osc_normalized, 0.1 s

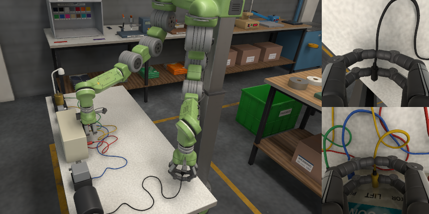R 562 76 49, -2 -16 -99, -5 99 -16, 0, tips 18 -8 131, 18 5 131, -18 10 129, -18 -13 129. L 253 489 33, 0 0 -100, 87 -50 0, 0, tips 18 8 131, 18 -6 131, -18 -13 129, -18 11 129. Base. Camera 657 1135 795, -35 -79 -50, -92 38 5

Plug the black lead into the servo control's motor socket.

[0.000, 0.000, 0.000, 0.000, 0.000, 0.000, 0.99, 0.000, 0.000, 0.000, 0.000, 0.000, 0.000, 0.000, 0.000, 0.000, 0.000, 0.000, 0.000, 0.000, 0.000, 0.000, 0.000, 0.000, 0.000, 1.00, 0.000, 0.000, 0.000, 0.000, 0.000, 0.000, 0.000, 0.000, 0.000, 0.000, 0.000, 0.000, 0.000, 0.000, 0.000]
